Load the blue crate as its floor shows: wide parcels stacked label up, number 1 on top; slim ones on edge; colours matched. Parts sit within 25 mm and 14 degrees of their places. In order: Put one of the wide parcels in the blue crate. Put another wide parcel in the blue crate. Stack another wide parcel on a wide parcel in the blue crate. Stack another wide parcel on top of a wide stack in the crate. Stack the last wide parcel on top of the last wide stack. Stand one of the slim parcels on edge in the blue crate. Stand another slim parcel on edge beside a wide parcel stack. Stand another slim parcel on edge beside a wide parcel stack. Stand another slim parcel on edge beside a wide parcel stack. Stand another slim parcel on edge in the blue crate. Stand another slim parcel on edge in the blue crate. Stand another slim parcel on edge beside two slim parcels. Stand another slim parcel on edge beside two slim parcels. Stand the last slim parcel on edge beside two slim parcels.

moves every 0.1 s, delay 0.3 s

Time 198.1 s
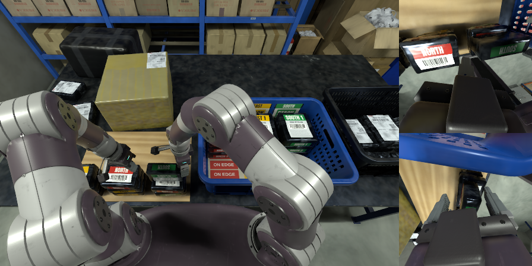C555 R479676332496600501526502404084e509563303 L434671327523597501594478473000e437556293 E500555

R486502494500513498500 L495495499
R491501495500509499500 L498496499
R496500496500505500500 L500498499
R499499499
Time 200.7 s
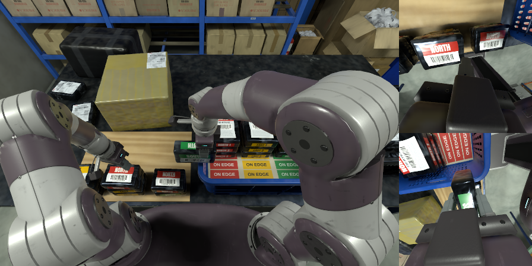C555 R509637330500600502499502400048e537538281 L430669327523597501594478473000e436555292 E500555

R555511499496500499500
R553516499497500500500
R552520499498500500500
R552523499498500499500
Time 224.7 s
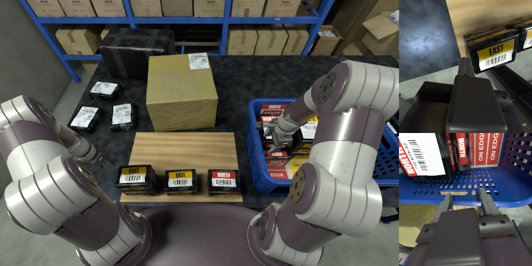C555 R567661352498599516512516402064e558549303 L405684332523597501590479463000e417569303 E500555

R443509498498494501500
R443510498498494502503
R443511498499494502500
R443511498499494501503
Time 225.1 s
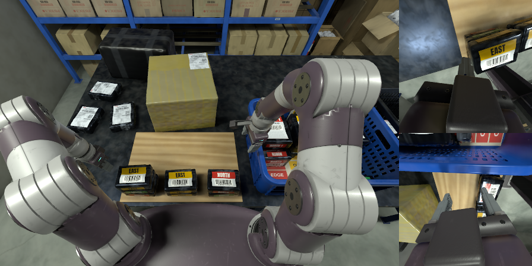C555 R543662352497599512521513403071e546548304 L405684332522597501591479463000e416569303 E500555

R443511498499494501500
R443511498498494502503
R444511499498493502500
R444511499499493502503
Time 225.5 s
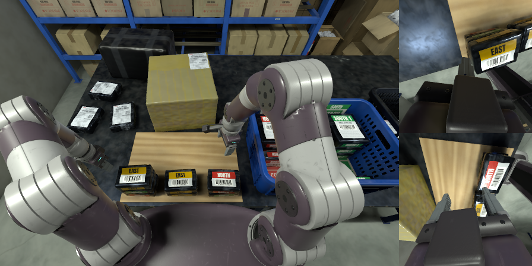C555 R519667352495599510529511405077e534553308 L405684332522597501591479463000e417569303 E500555

R443511499499494502500
R443511498499494501503
R443511498498494501500
R443511498498494502504
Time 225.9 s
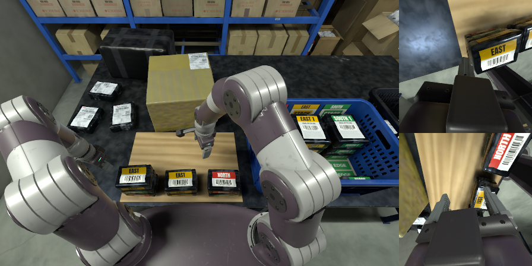C555 R495672351494600506537508408083e520559311 L405684332522597501591479463000e417569303 E500555

R443511499499494502500
R444511499499494502503
R444511499499494502500
R446510498499494502500
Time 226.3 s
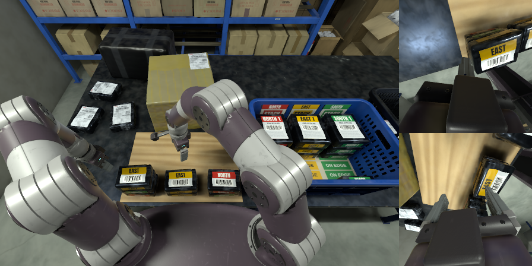C555 R471676351493600503545506411090e506569312 L405684332522597501591479463000e417569303 E500555

R455508498499495501500
R468506498499496501500
R483503499
hold
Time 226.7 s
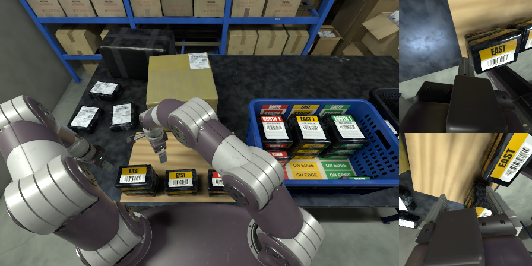C555 R450681350492600500552504415093e495582312 L406684332522597501591479463000e417569303 E500555

hold
hold
hold
hold
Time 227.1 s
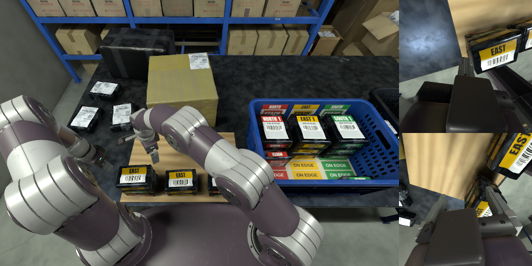C555 R445682350492600499554504416093e493586312 L406684332523597501591479463000e417569303 E500555

R498508495 L502508499501499500500
R496518492 L504517500
R496524493 L503523500
R498523496 L502523500
R499519499 L503519499
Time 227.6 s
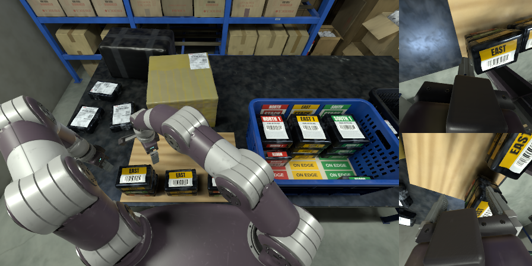C555 R444684349492600499554504416093e491588312 L406687332523597501591479464000e416571304 E500555

R499513499 L504513499
R498507498 L505506499
R497502498 L505501499
hold
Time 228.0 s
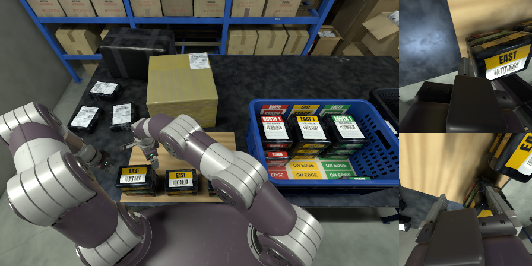C555 R443694348492600499554504416093e490595312 L407696332523597501591479464000e415578307 E500555

R499499500501501501500
hold
hold
R499486499 L503486499
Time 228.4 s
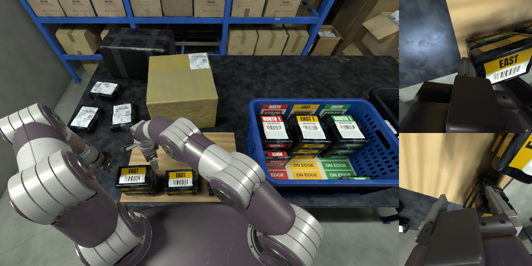C555 R442695348492600499554504416093e489596312 L408697333522597502591480464000e415578307 E500555

R499473499 L503474498
R499465499 L503467497
R499465497 L504467495
R499469492 L504470491
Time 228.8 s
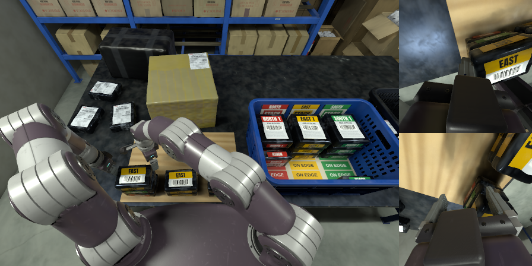C555 R442692348492600500554504416093e490592311 L408694333522598502591480464000e417574305 E500555

R499474487 L504476486
R499482487 L503484486
R499489490 L503491489
R500495494 L503496493
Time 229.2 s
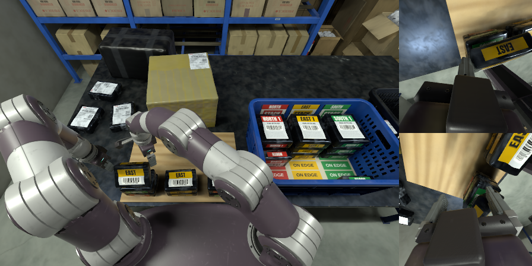C555 R442680346492600500554505416093e492582309 L408681331521598502591481464000e420564300 E500555

L502499496
R501499498
R501498498 L501499497
R503498498 L499499497
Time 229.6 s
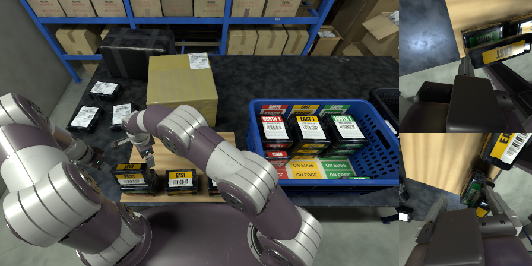C555 R442676343492600500554505416093e492579307 L408678327522598502591480464000e420563298 E500555

R505498498 L497499497
hold
hold
hold
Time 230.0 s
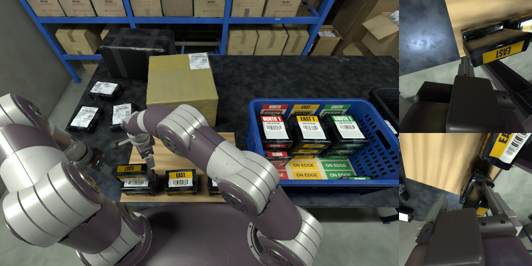C555 R443676342491600500554505416093e493578307 L407678327523597502591480464000e420563298 E500555

hold
R502499499
R503499499
hold
hold
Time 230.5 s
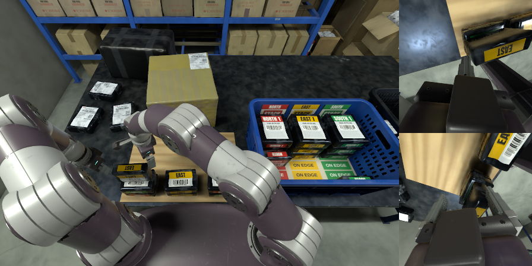C555 R443676342491600500553505416093e493578307 L407678327523597502591479464000e419563298 E500555

hold
R503500490500504499500 L494495499
R505501482500509498500 L488490499
R504502477499514498500 L485487498
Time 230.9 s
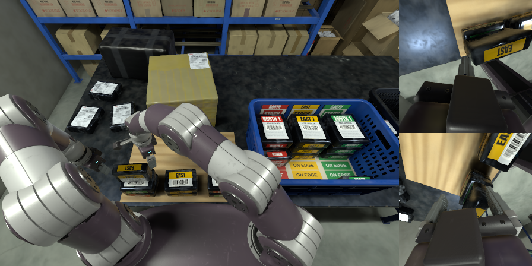C555 R444676342491600500553505416093e493578307 L407678327523597502591479464000e419563298 E500555

R501502477499516498491 L484488498
R494502482499517497500 L486490498
R486503488499517497491 L491492498
R482503491499517497500 L493493500
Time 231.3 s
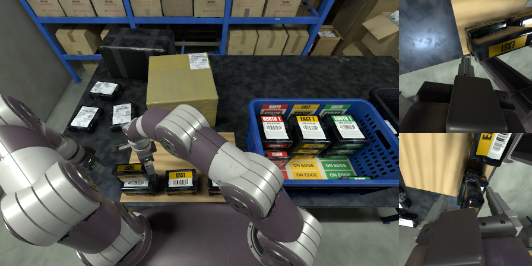C555 R445677335494600500540503408093e492576304 L401675327523597502591479464000e418562297 E500555

R482502491500516497496 L494494499
R486501493500513498500 L495496499
R491501495500509499500 L497496498
R496500496500505499500
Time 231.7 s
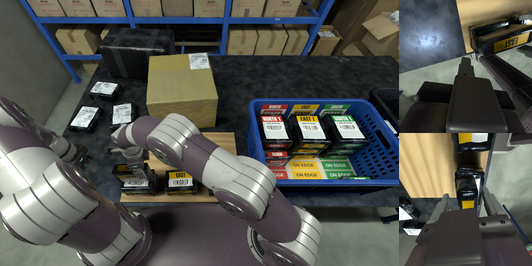C555 R439679330498600500516500401072e488579301 L397672326523597502591479464000e417561295 E500555

hold
hold
R501499500500500501472
hold
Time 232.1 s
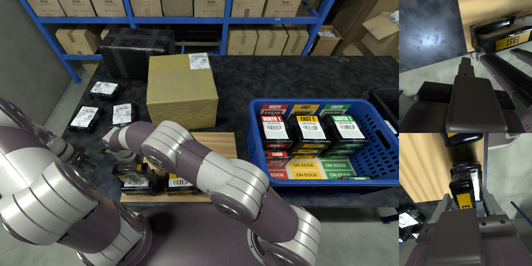C555 R435679329501600500504500400072e485583300 L395671326523597502591479464000e416561295 E500555

R501499499
hold
hold
R501499499500500500495
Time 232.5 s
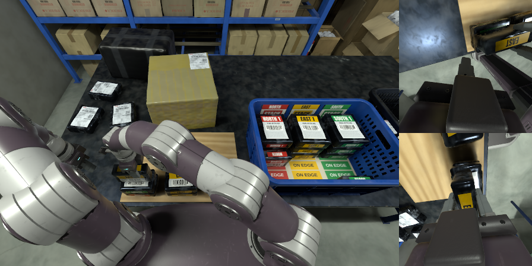C555 R435679329500600500504500400048e485583300 L395671326523597502591479464000e416561295 E500555

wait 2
R505484500504500500500
R512469502509500500500
R526465504514500500500
R540471505516500500500
R551477505515500500500
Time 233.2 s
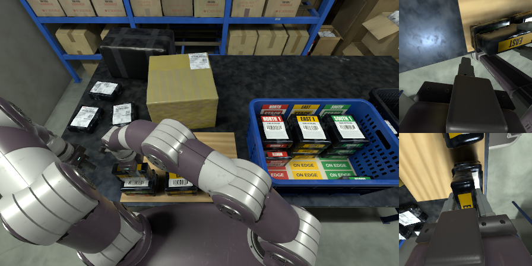C555 R437673329500600506504506400048e487577297 L396671326523597501591479464000e416561295 E500555

R556481505511500499500 L501499500
R558484504506500499500
R557485504503500499500
R558485503
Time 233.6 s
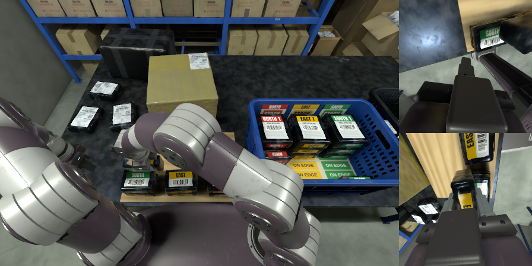C555 R456664332499596526503526404048e499560292 L395671326523597502591479464000e416561295 E500555

R558485502499501499500
R558485501496501499500
R558485500494501499500
R557485500492501500500
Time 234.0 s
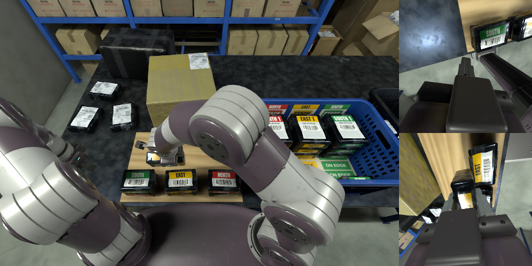C555 R480658334499596528503528404048e515549290 L395671326523597501591479464000e416561295 E500555

R557485500490501500500
R558485500491500499500
R558485501493500499500
R558485501495501500500
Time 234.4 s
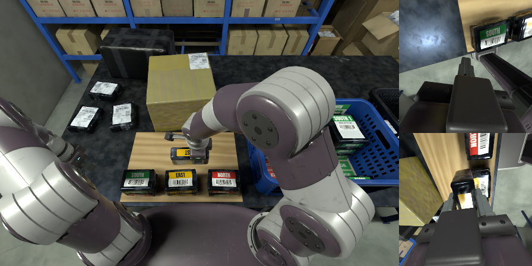C555 R503652335499599517502517401048e529542289 L395671326523597502591479464000e415561295 E500555

R557485501
R557486502
R558487502
R558489503501500499500
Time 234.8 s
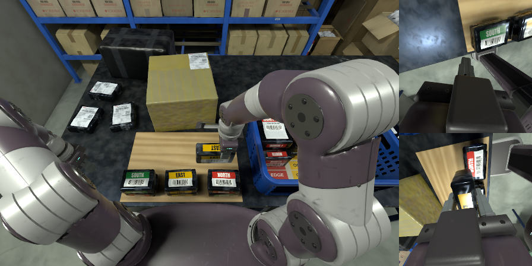C555 R527646336499600510502510400048e541538285 L395671326523597502591479464000e415561295 E500555

R559491503
R559494503502501499500
R559496503503501499500
R559498504505500499500
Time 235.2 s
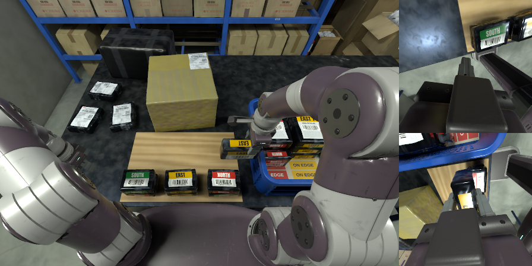C555 R551642337499599510502510401048e549536282 L395671326523597502591479464000e415561295 E500555

R559499504506500499500
R559502505509501499500
R559505505512501499500
R558509506513501499500
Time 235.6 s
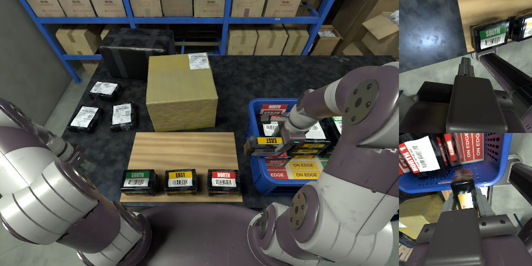C555 R576641340499599517501517401048e556537283 L395671326523597502591479464000e415561295 E500555

R557512505512500499500
R556515504510500499500
R556517504507501499500
R556519502501501499500
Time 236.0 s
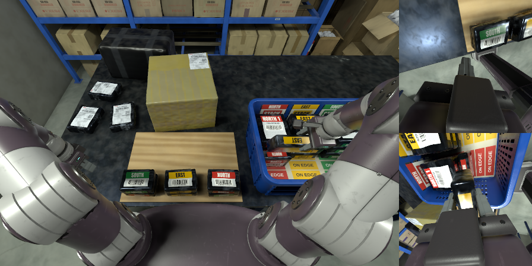C555 R600645342499594533501533406048e568542286 L395671326523597502591479464000e415561295 E500555

R555520501494501499500
R555520500489501500500
R553519499487500499500
R544516498489500499500
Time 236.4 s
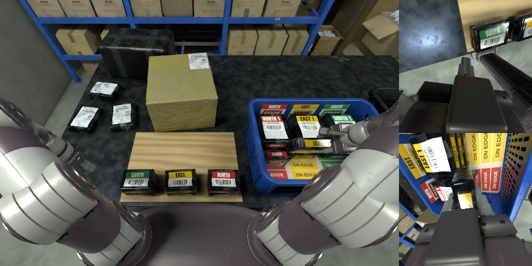C555 R623653344499594534500534406048e584552292 L395671326523597502591479464000e415561295 E500555

R531511498494501499500
R516505498498501499500
R505500498
hold
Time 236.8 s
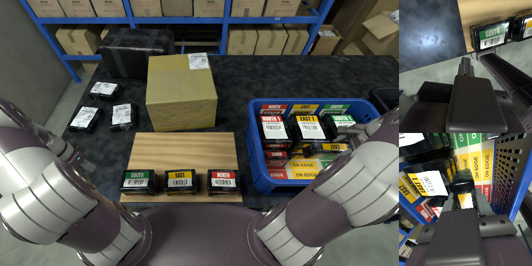C555 R641660344499598520500520402048e596563298 L395671326523597501591480464000e414561295 E500555

hold
hold
hold
hold
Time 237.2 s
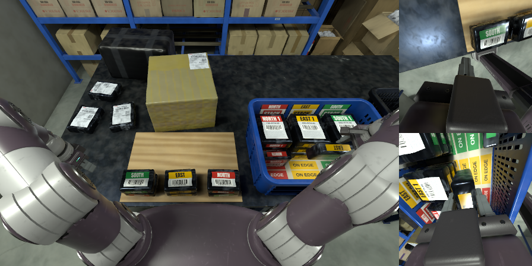C555 R643661344500598519500519402048e597564299 L395671326523597502591480464000e415561295 E500555

R498498500
hold
hold
hold
R504512505500500501500
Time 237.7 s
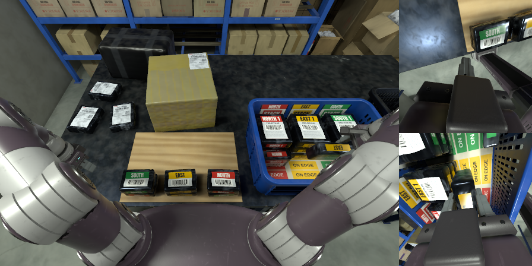C555 R642661344500598519500519402048e597564299 L395671326522597502591480464000e415561295 E500555

R507527511
R505542512
R502550511500500500500
R499554510
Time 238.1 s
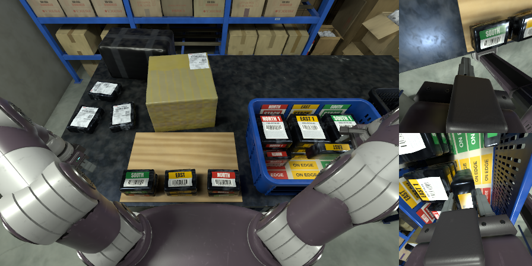C555 R644664346499598519500519402048e600570302 L395671326523597502591479464000e415561295 E500555

R498553509
R499545507
R499535505
R499525504
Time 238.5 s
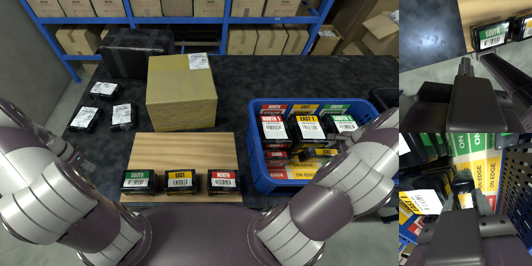C555 R644686351499598518499518402048e604586308 L395671326523597502591480464000e415561295 E500555

R499519503
R499511502
R499506501500500500510
R500501500500500500505
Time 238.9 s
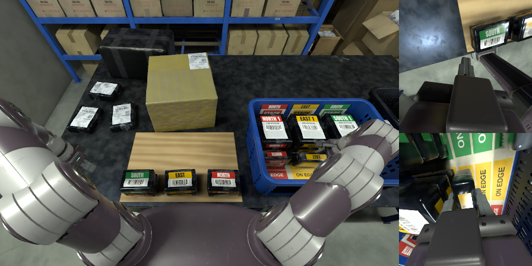C555 R644701354499598519499519402048e606597311 L395671326523597502591480464000e415561295 E500555

hold
hold
R499499499
hold
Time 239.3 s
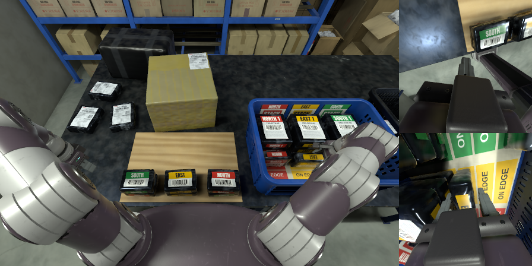C555 R644703354499598518499518402053e606599311 L395671326523597502591480464000e415561295 E500555

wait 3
R500486496 L504510502
R497474494500499500503 L509521505500501500500
R483470495 L513530508
R466472497499498500500 L515536509500501500500
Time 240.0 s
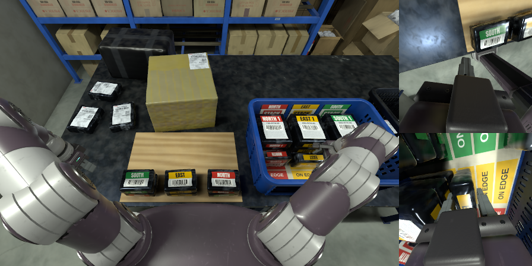C555 R644703354499598518499518402053e606597311 L395671326522597502591480464000e414562296 E500555

R455474498499496500500 L515537510500502500500
R449474498499496501504 L514535510
R447474498498496501500 L512528507
R448475498498496501500 L509519504501501501500
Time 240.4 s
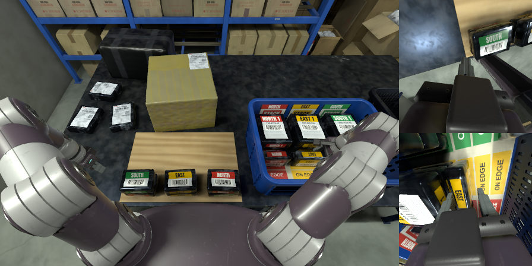C555 R635691353499598518502518402056e599582310 L401685330523597500590479462000e413571303 E500555

R448475498499496501500 L504508502
R447475498499496501504 L501502500
R447474498498495501500
R447475498498495502500
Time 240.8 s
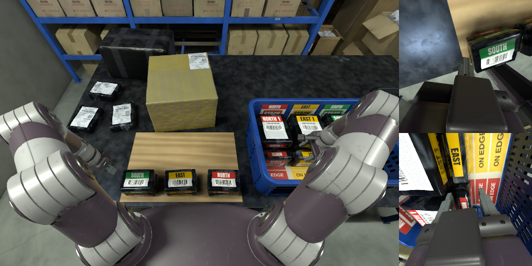C555 R613681352498599516508516402060e586567310 L406696333522598500590480460000e414578307 E500555

R448475499498496502500
R448475499499496501505
R448476498499496501500
R447478498498496501500
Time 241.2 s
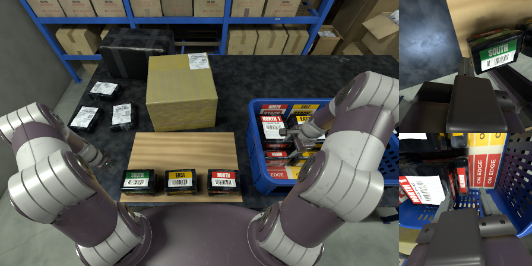C555 R591670352497599514514515402064e572556308 L406696333522598500590480460000e414578307 E500555

R445484498498495501500
R444492499499495501505 L501499499
R444501499499495502500
R444508499498496502500
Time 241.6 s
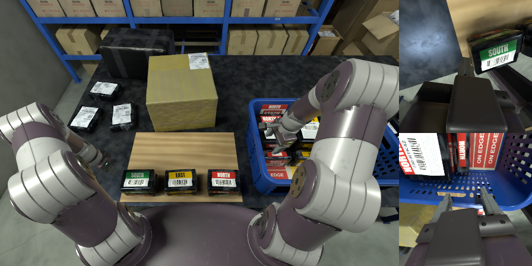C555 R569661352496599512520513403069e558548304 L406696333522598500590480460000e414578308 E500555

R444513499499496501500
R445516499499495501505
R445517498499495501500
R445517498499496502500
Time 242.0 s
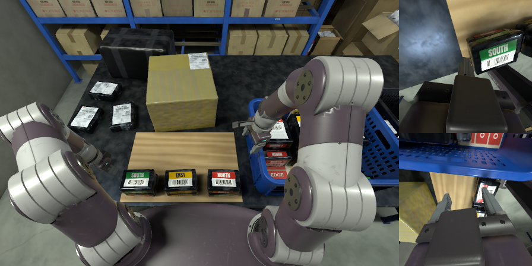C555 R545662351495599510526511404074e546549306 L406696333522598500590480460000e414578308 E500555

R445517498499496502500
R446517498499496501505
R446517499499496501500
R445517499499495502500
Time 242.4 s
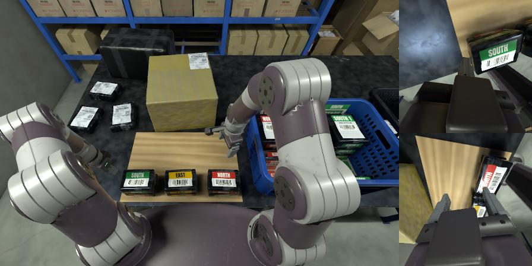C555 R521670351494600507532509406079e533555311 L406696333522598500590480460000e414578307 E500555

R445517499499495502500
R446517498499496501504
R446517498499496501500
R445517499499496502503
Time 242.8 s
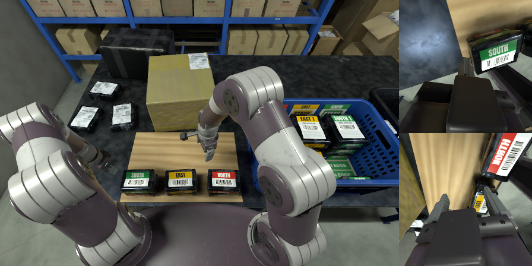C555 R498677350493600505539507408084e519563314 L406696333522598500590480460000e414578307 E500555

R445518499499495502500
R445518499499495501500
R446517498499496501500
R448516498500496502503
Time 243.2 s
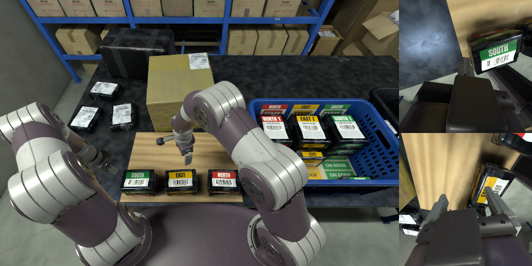C555 R475685350493600502544505410091e505575315 L406696333522598500590480460000e414577307 E500555

R457513499500497502500
R469510499500498501500
R484505499
R495501499500499501500
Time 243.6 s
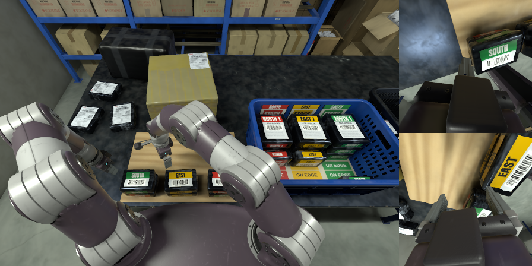C555 R453692349492600500550504413094e494589314 L406696333522598500590480460000e415577307 E500555

R500499499
hold
hold
hold
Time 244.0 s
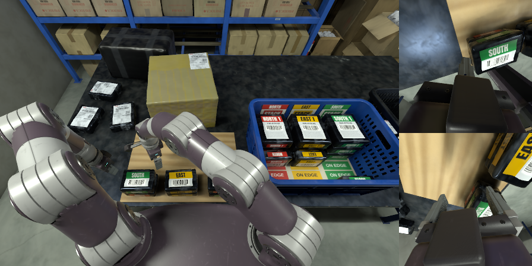C555 R447694350492600500551504414094e492592314 L407696333522598500590480460000e415577307 E500555

R497508496 L502509499500500499500
R494518494 L504518499
R495524495 L504523500
R498523497501501501500 L503523500
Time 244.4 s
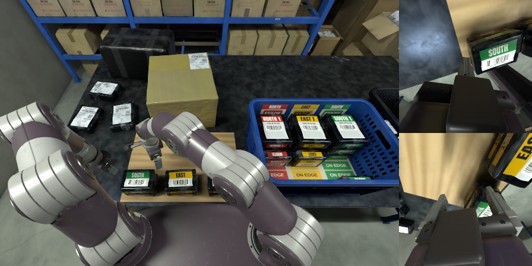C555 R446695349492600500551504414094e491593314 L407697333523597500589479460000e414579308 E500555

R500519498 L503519499
R499513499 L503512499
R497506499 L504506499
R497501499 L505501499
